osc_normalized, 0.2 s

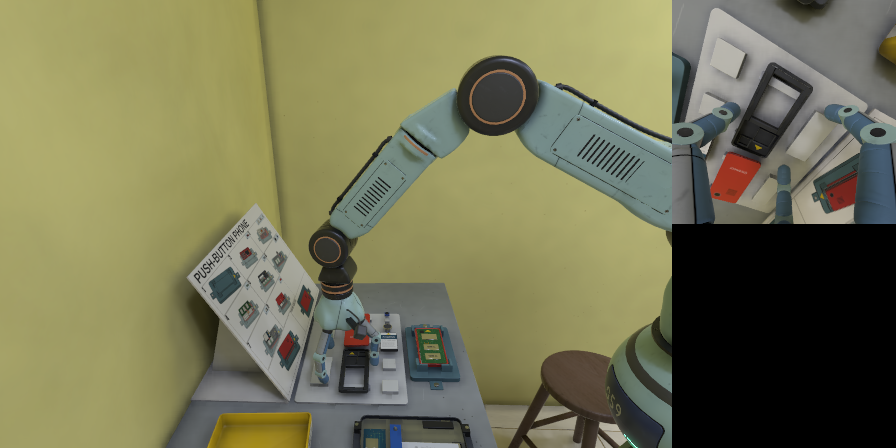R 529 -109 41, -1 0 -100, 100 -1 -1, 103, tips 0 -62 147, 50 29 147, -50 29 147. Base. Camera 449 570 573, 11 -93 -34, -99 -9 -6

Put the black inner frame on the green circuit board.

[0.000, 0.000, 0.000, 0.000, 0.000, 0.000, -0.01, 0.000, 0.000, 0.000, -0.056, -0.035, 0.001, 0.060, -0.035, 0.001, 0.000, 0.000, 0.000]
